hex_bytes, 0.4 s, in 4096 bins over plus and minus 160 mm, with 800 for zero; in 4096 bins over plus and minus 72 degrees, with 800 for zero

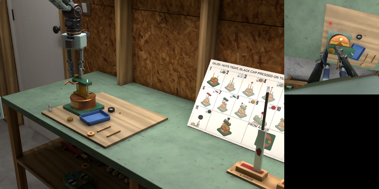R -306 473 1507, -2 100 0, 95 1 -32, 33. Base. Camera 650, 0 36 93, 100 0 0

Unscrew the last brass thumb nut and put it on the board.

803800805802801807FFB800800800
